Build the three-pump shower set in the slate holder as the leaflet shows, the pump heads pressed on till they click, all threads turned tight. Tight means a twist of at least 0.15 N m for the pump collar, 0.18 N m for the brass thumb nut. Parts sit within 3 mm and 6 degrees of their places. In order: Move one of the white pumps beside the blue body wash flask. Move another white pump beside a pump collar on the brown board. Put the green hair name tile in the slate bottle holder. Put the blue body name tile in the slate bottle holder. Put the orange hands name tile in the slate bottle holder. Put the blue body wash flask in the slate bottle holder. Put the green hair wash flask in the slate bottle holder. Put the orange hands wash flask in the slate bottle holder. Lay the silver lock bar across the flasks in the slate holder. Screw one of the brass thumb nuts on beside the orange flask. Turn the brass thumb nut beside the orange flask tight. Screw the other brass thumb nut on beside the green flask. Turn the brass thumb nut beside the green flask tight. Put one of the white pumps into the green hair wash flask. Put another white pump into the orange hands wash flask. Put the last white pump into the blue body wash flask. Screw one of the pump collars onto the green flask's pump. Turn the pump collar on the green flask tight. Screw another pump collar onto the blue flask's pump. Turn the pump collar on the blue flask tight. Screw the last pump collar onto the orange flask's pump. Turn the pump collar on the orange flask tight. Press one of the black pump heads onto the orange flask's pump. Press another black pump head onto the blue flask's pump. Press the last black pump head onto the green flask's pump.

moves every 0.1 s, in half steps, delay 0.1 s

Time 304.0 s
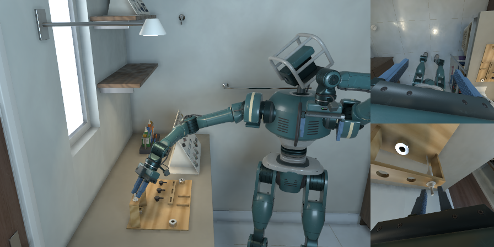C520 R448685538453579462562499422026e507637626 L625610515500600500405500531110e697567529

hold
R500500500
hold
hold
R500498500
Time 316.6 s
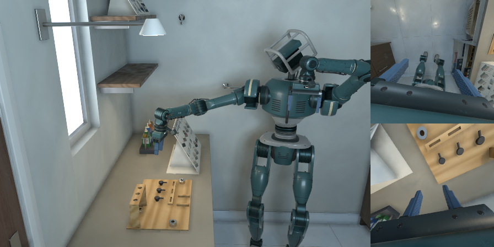C520 R466681632488599501471498404050e520633688 L637610596500600500405500532110e709567609

R600592471497502489500
R598588471497502487500
R589582472497500487500
R569564480498500491500
R544540488497500495500
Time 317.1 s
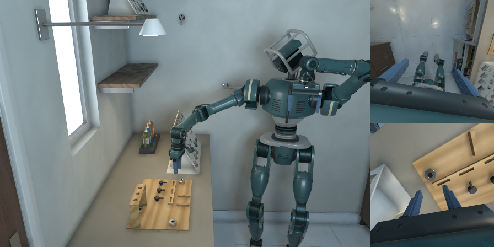C520 R491704624499600499470499404050e522644693 L637610596500600500405500532110e709567609

R522518493
R507506498500500498500
hold
hold
R500506500
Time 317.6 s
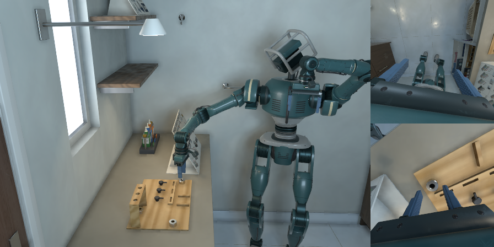C520 R495708623500600499470499405050e523647693 L637610596500600500405500532110e709567609

R500516500
R500530500
R500538500
R500540500
R500534500
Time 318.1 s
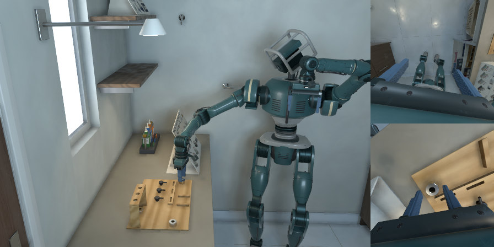C520 R495714623500600499470499405050e524648692 L637610596500600500405500532110e709567609

R500524500
R500514500500500500460
R500506502500500500460
R500502500500500500460
R500498500500500500465
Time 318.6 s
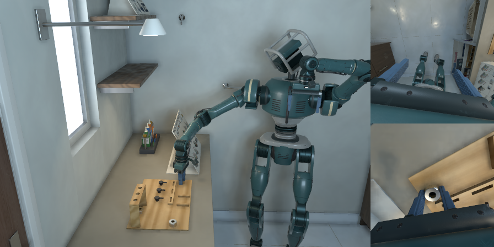C520 R495719623501600499470499405033e525651691 L637610596500600500405500532110e709567609

hold
R500490502
R503476503
R514446510500502500500
R524420518500504500500
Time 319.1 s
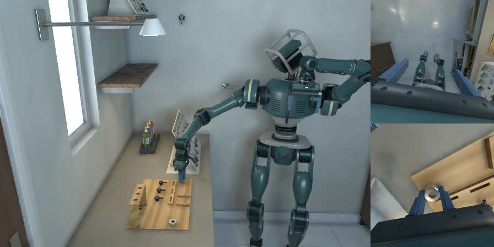C520 R496715624500600499470499405033e524649692 L637610596500600500405500532110e709567609

R534404529500506500500
R544404538500506498500
R556422547500508498500
R563450553500508498500
R556478547502506499500
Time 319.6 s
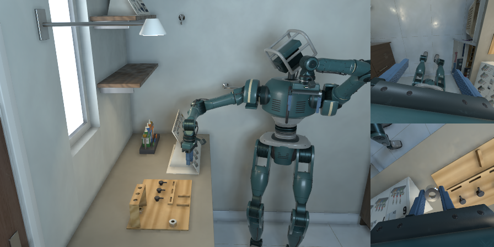C520 R507693633500600499465499407033e519638706 L637610596500600500405500532110e709567609

R541494533502506499500
R521500515
R507500506
hold
hold
B501500500
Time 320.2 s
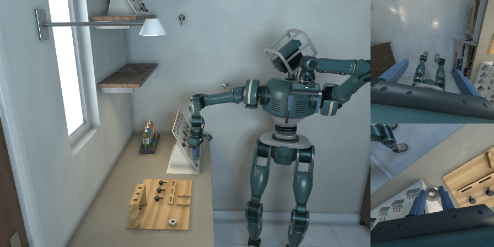C520 R515691639500600500461500408033e518632714 L637610596500600500405500532110e709567609

B506496500
B514489500
B524481500
R496504499500500498500 B532475499
B538470499
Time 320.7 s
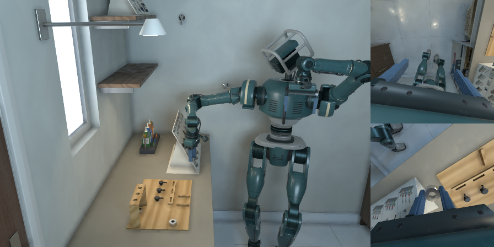C520 R507691634500600500462500408033e513632710 L630610591500600500405500532110e704567605

B541467500
B541467500
B538470499
B532475499
B525480500
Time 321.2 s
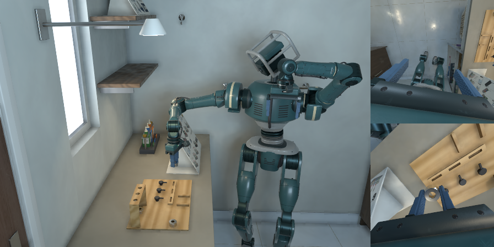C520 R484691620501600500461500408033e490631696 L606610576501600500405501532110e681567590

R502498500 B516487500
hold
hold
hold
hold
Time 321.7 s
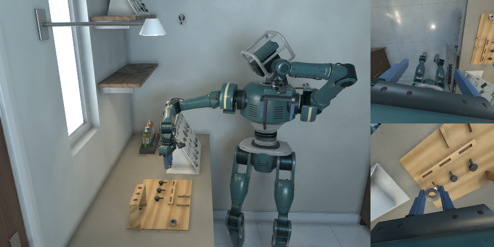C520 R478691616501600500461500408033e482632690 L601610572500600500405500532110e673567585

hold
hold
hold
hold
hold
R488490507
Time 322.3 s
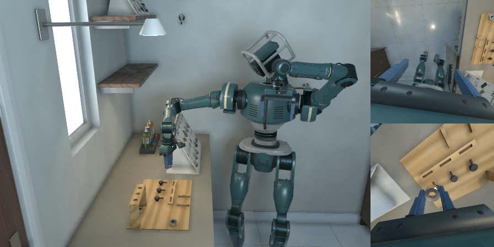C520 R478691616501600500461500408033e482632691 L601610572500600500405500532110e673567585

R471476516
R449458531
R432446543
R426446560
R432458576
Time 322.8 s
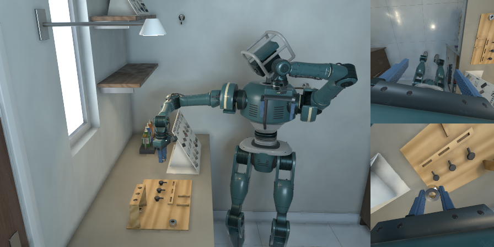C520 R468683622501600499461500408033e482624696 L600610572500600500405500532110e673567585

R440476596
R448488611
R453496616e536410548
R455498619e535438543
R455500619
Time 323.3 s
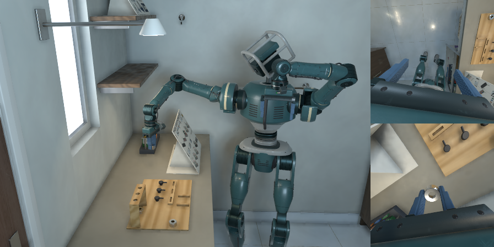C520 R453677648501600499461499408033e488598709 L601610572500600500405500532110e673567585

R454500621
R455500619
R455500619
R453500618
R453500618501500502500
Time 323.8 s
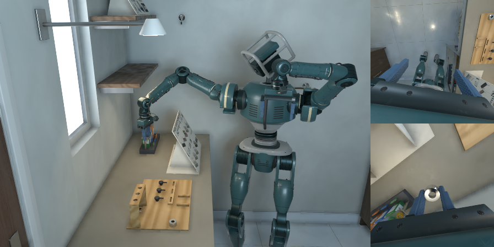C520 R440677680500600499461499408033e496590718 L600610572500600500405500532110e673567585

R455500619
R457500619
R467500620
R482502617
R502500612
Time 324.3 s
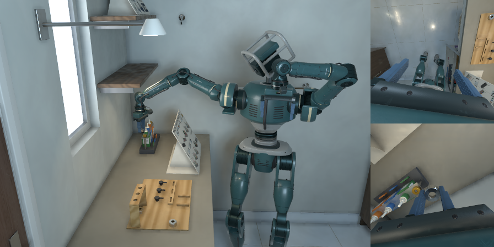C520 R429677712499600499460498408033e498594723 L600610572500600500405500532110e673567585

R516498603
R520498577
R515500549
R508506525
R502510509
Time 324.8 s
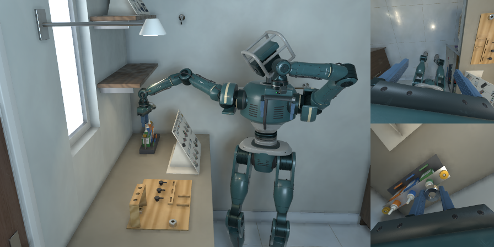C520 R431677735499600499461499408033e502595729 L601610572500600500405500532110e673567585

R500516500
R499522498
R500526498
R500526500
R500520500
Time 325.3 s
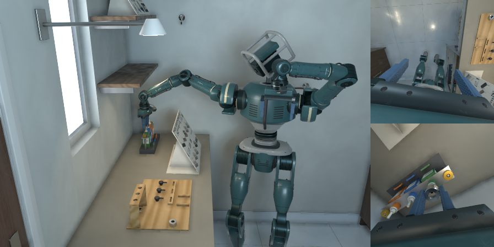C520 R432682736499600499460499408033e501598729 L600610572500600500405500532110e673567585

R500514500
hold
hold
hold
R500502500504500509500e515492514
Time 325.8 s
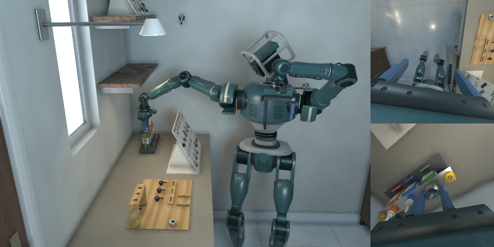C520 R432685736499600499460499408033e500599729 L600610572500600500405500532110e673567585

R502504500507500520500
R504506501509500523500
R504506499509500521500
R500506498505498514500
R498506500
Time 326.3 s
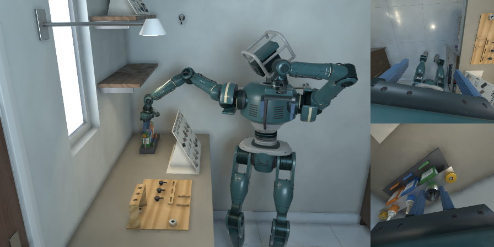C520 R432687736484599506460499408033e505594732 L601610572500600500405500532110e673567585

R497504503499500498500
R498502501498500493500
R498504501495500486500
R498506501493500480500
R500506500491500477500
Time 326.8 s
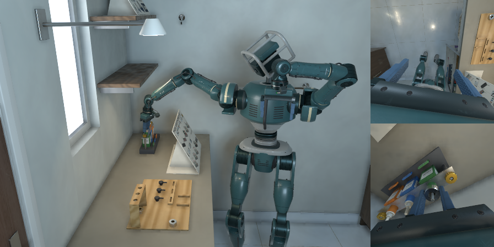C520 R432688737487599504461499408033e504596732 L601610572500600500405500532110e673567585

R500504500494500482500
R500504498
R502502499499500498500
hold
hold
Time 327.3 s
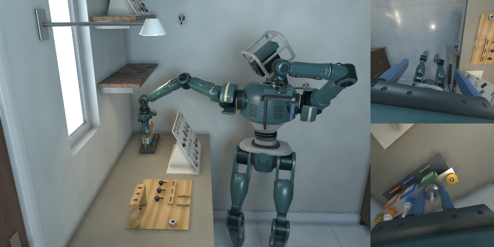C520 R432689737499600499461499408033e500602729 L600610572500600500405500532110e673567585

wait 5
R502500499500500500504
hold
R502502500
R502502500500504500500
R502502499500528500500
R502502499500558500500
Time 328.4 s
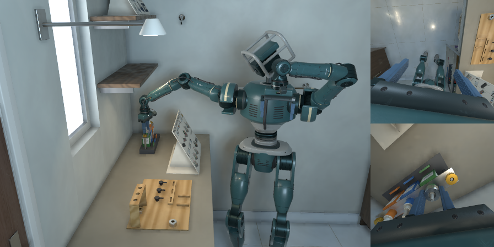C520 R432689737499600499458499409033e500602729 L600610572500600500405500532110e673567585

R502502499500582498500
R502502500500600498500
R502502500500608500500
R502502500500608500500
R502502499500606498500
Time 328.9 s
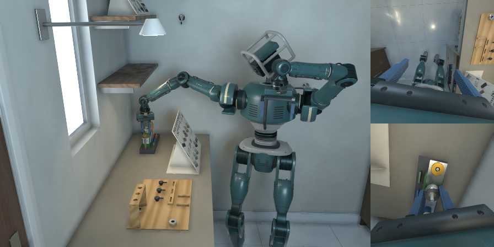C520 R432689737499600499404499471033e498599726 L600610572500600500405500532110e673567585

R502502499500608498500
R502502499500608500500
R502502500500608500500
R500502500500606500500
R500502500500608500500
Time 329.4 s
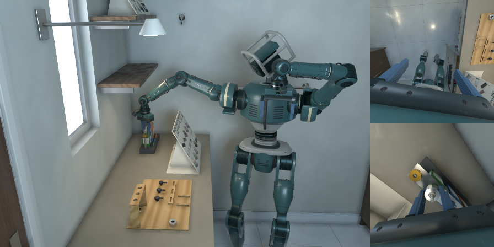C520 R432689737499600499424500564033e496597722 L600610572500600500405500532110e673567585

R500502500500608500500
R502502500500608500500
R502502500500606500500
R502502500500606500500
R500502500500608500500
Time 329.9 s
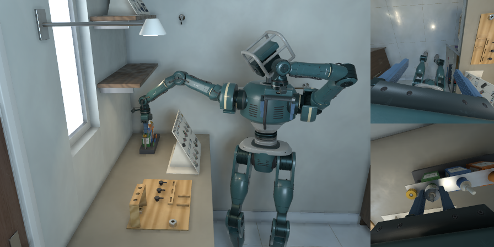C520 R432689737498600499513501599033e493595717 L600610572500600500405500532110e673567585

R500502500498608500500
R502502500498606500500
R502500500500606500500
R502500500500606500500
R502500500500608500500
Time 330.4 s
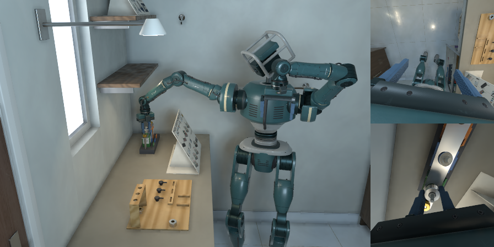C520 R432689736498600499590502543033e491594711 L600610572500600500405500532110e673567585

R502500500500608500500
R502500500500606500500
R502500500500606500500
R502500500500606500500
R502500500500608500500
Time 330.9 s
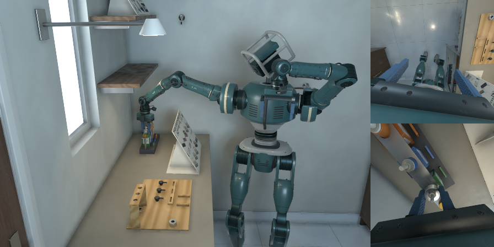C520 R431689736498600500585502448033e488594706 L600610572500600500405500532110e673567585

R502500500500604500500
R502500500500592500500
R502500500500572498510
R502500500500540498500
R500500500500514500500
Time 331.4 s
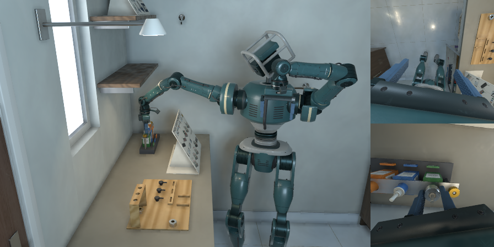C520 R432689736499600500521500402040e486596702 L600610572500600500405500532110e673567585

hold
R498500500500494500500
R500498498500470500500
R500500498500444500500e506494516
R500500500500420500500
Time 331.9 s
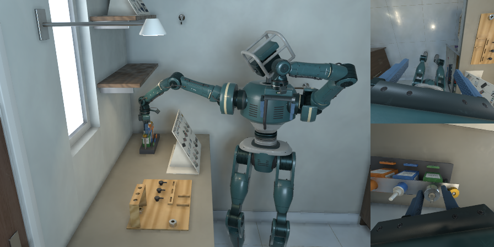C520 R432689736499600500533500405043e486596702 L600610572500600500405500532110e673567585

R500500502500402500500
R500498502500396500500
R500500500500394500500
R500500500500394500500
R502500500500394500500
